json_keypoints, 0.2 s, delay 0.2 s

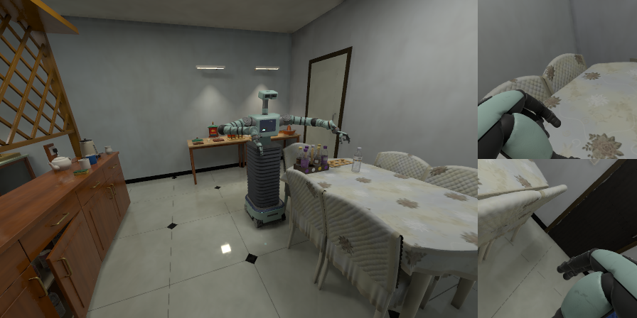R 467 -275 252, -1 0 -100, 100 0 -1, 81, tips 13 -10 103, 18 89 104, 3 90 105. L 638 456 297, 50 -17 -85, -41 -91 -6, 29, tips 13 -11 105, 12 -68 105, 5 -36 62. Base. Camera 1753 -873 675, -90 29 -31, 32 95 -4
{"right": {"points": [468.3, -275.6, 372.3, 417.1, -275.1, 252.7, 517.7, -275.4, 252.0], "thumb": [12.6, -10.3, 103.3], "index": [17.8, 89.0, 104.3], "middle": [3.4, 89.6, 105.3]}, "left": {"points": [578.0, 476.3, 398.9, 627.8, 433.4, 295.6, 647.8, 477.7, 298.3], "thumb": [12.9, -10.9, 104.6], "index": [12.4, -68.0, 105.2], "middle": [5.5, -36.2, 62.0]}, "base": [0.0, 0.0, 0.000]}

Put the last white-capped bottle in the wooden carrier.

{"right": {"points": [467.9, -274.7, 373.0, 416.8, -274.2, 253.4, 517.4, -274.5, 252.6]}, "left": {"points": [533.7, 630.3, 363.2, 615.8, 597.6, 278.4, 620.8, 646.3, 278.6], "thumb": [12.1, -11.5, 104.6], "index": [12.4, -68.2, 105.2], "middle": [5.5, -36.4, 61.7]}, "base": [0.0, -0.1, 0.000]}
